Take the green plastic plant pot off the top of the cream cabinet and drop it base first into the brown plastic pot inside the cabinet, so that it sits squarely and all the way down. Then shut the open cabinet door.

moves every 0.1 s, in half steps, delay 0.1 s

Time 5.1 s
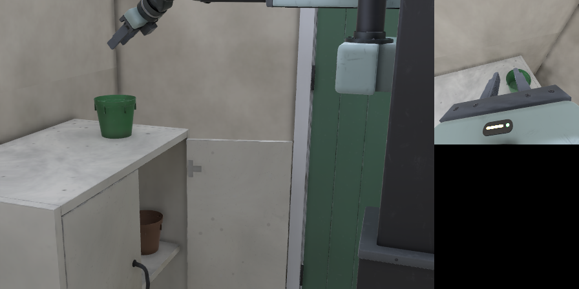C516 R426534625436559550549481585037e491494579

R500552500e500544503
R500548500e500544503
R500550500e500544503
R501550499e501544501
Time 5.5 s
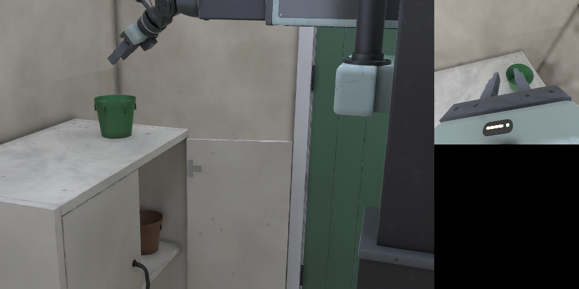C516 R426544625436559550549481585037e491504579

R500550500e500544503
R500548500e501544501
R500548500e501544501
R500548500e501544501
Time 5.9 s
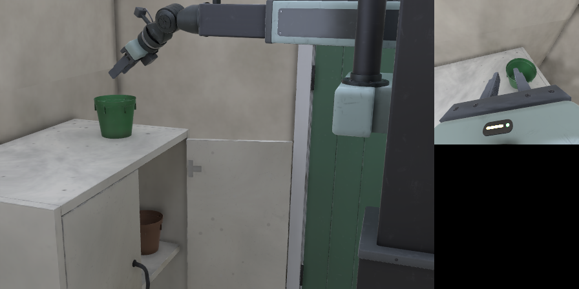C516 R426554625436559550549481585037e491514579

R500550500e500544503
R500548500e501542501
R500542500e503544500
R500532500e506540497
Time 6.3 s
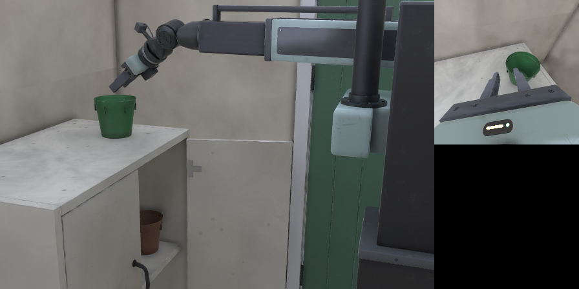C516 R426564625436558550549481585037e491524579

R500518500e504524499
hold
hold
hold
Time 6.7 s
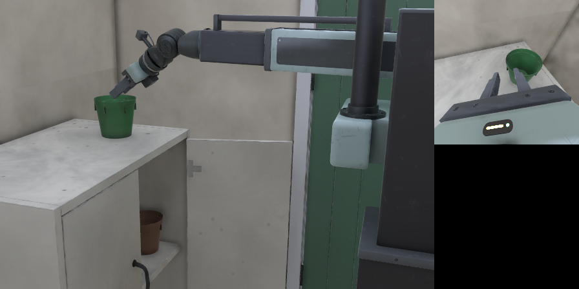C516 R426566625436557550549481585037e492527579

hold
R487500510500500500497
R473502521
R464502529
R462502530500502500500
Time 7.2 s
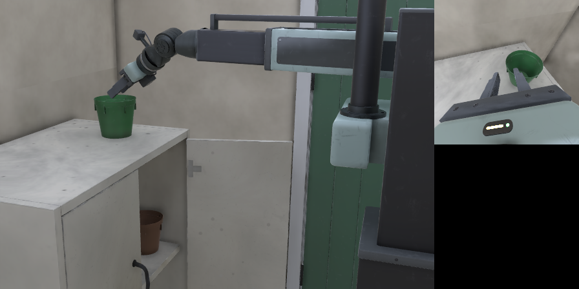C516 R422566628436558550549481585034e486527583

R462506530499502499500
R464510529496502496493
R473518521494500492500
R483524514491500489495
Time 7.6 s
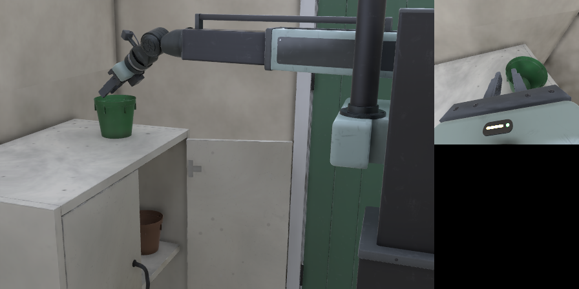C516 R415567633438560550550481585027e479527587

R490526510491500489500
R493524507491500489496
R494522506491500492500
R494520506491500492500
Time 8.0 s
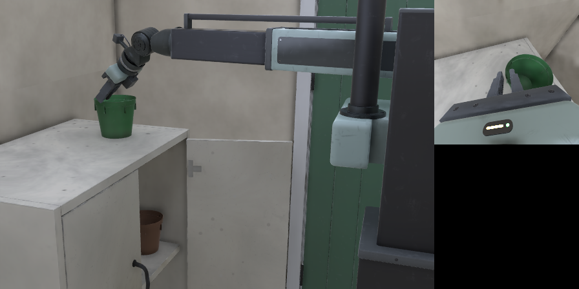C516 R412573636443569546548483586018e471527593

R494518506494500492497
R494514503496500493500
hold
R500502500499500499500
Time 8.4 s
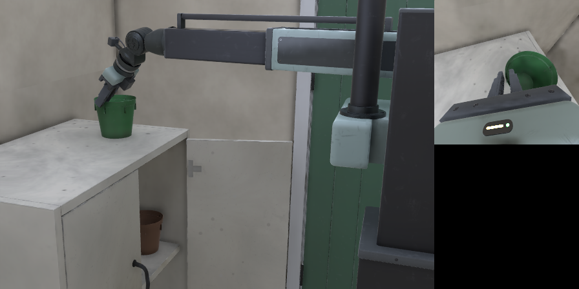C516 R410577637447574543547484587015e468527596

hold
hold
R500500500500500500496
hold
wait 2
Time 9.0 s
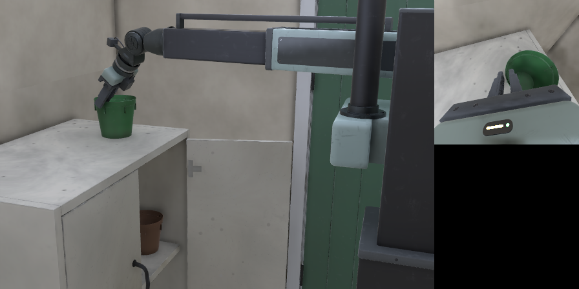C516 R410577637448574542547484587011e468527596

R501500501500500500497
hold
R500500500500500500497
hold
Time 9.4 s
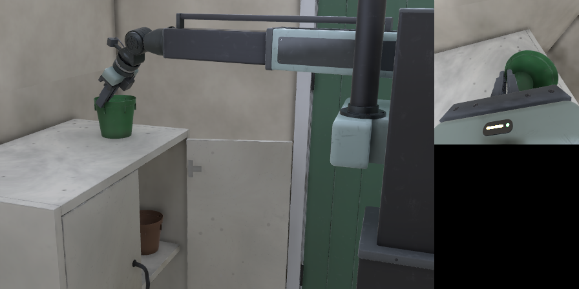C516 R411577637448574542547484587005e468527596

hold
hold
hold
R500498500500500500506
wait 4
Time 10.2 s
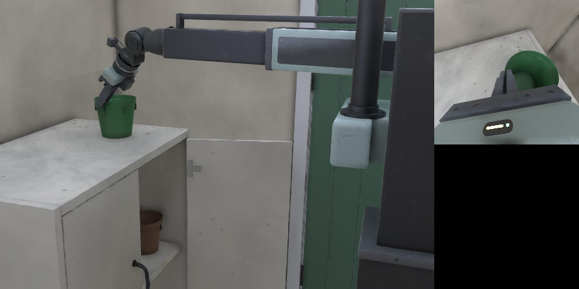C516 R410577637448574542547484587005e468527596

hold
R508486494504500507500
R518472487510500513500
R532460478516500518500
R542454474517502520500
